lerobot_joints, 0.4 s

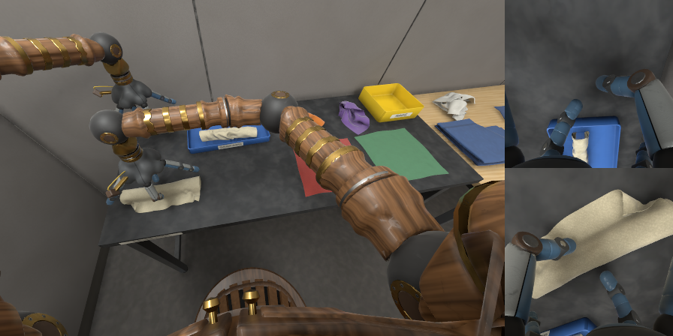R joints -6 79 -87 91 79 -93 80, 513 262 48, 0 0 -100, 96 29 0, 58, tips 0 -39 179, 146 0 157, 0 39 179, -146 0 158. L joints 40 105 -112 78 -70 73 76, 805 311 105, 0 0 -100, 72 69 0, 36, tips 0 28 179, 146 0 158, 0 -28 179, -144 0 159. Torso joints 268. Base. Head -10 54. Camera 110 -9 652, 57 -10 -81, -17 -99 0
{"right_j1.pos": -5.8, "right_j2.pos": 79.4, "right_j3.pos": -86.6, "right_j4.pos": 91.4, "right_j5.pos": 79.1, "right_j6.pos": -93.5, "right_j7.pos": 79.8, "right_grip.pos": 30, "right_thumb_x.pos": 0.0, "right_thumb_y.pos": -38.5, "right_thumb_z.pos": 179.0, "right_index_x.pos": 146.2, "right_index_y.pos": 0.3, "right_index_z.pos": 157.3, "right_middle_x.pos": 0.2, "right_middle_y.pos": 38.9, "right_middle_z.pos": 178.5, "right_ring_x.pos": -145.8, "right_ring_y.pos": 0.1, "right_ring_z.pos": 157.7, "left_j1.pos": 39.7, "left_j2.pos": 105.4, "left_j3.pos": -111.5, "left_j4.pos": 78.0, "left_j5.pos": -70.0, "left_j6.pos": 72.8, "left_j7.pos": 76.1, "left_grip.pos": 18, "left_thumb_x.pos": 0.0, "left_thumb_y.pos": 27.7, "left_thumb_z.pos": 178.6, "left_index_x.pos": 145.6, "left_index_y.pos": -0.1, "left_index_z.pos": 157.9, "left_middle_x.pos": -0.2, "left_middle_y.pos": -27.8, "left_middle_z.pos": 178.6, "left_ring_x.pos": -144.3, "left_ring_y.pos": 0.1, "left_ring_z.pos": 159.2, "t1.pos": 267.9, "forward.pos": 0.0, "left.pos": 0.0, "turn_left.pos": 0.0, "pan.pos": -9.9, "tilt.pos": 54.0}

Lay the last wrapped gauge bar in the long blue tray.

{"right_j1.pos": -5.7, "right_j2.pos": 78.2, "right_j3.pos": -87.3, "right_j4.pos": 91.1, "right_j5.pos": 78.0, "right_j6.pos": -92.7, "right_j7.pos": 79.5, "right_grip.pos": 30, "right_thumb_x.pos": 0.0, "right_thumb_y.pos": -38.3, "right_thumb_z.pos": 179.1, "right_index_x.pos": 146.3, "right_index_y.pos": 0.3, "right_index_z.pos": 157.6, "right_middle_x.pos": 0.2, "right_middle_y.pos": 39.0, "right_middle_z.pos": 178.5, "right_ring_x.pos": -145.8, "right_ring_y.pos": 0.1, "right_ring_z.pos": 157.7, "left_j1.pos": 39.7, "left_j2.pos": 105.4, "left_j3.pos": -111.5, "left_j4.pos": 78.0, "left_j5.pos": -70.0, "left_j6.pos": 72.8, "left_j7.pos": 76.1, "left_grip.pos": 18, "left_thumb_x.pos": 0.0, "left_thumb_y.pos": 27.5, "left_thumb_z.pos": 178.5, "left_index_x.pos": 146.2, "left_index_y.pos": -0.1, "left_index_z.pos": 158.0, "left_middle_x.pos": -0.4, "left_middle_y.pos": -28.3, "left_middle_z.pos": 178.7, "left_ring_x.pos": -146.0, "left_ring_y.pos": 0.1, "left_ring_z.pos": 157.6, "t1.pos": 267.9, "forward.pos": 0.0, "left.pos": 0.1, "turn_left.pos": 0.0, "pan.pos": -9.9, "tilt.pos": 54.0}
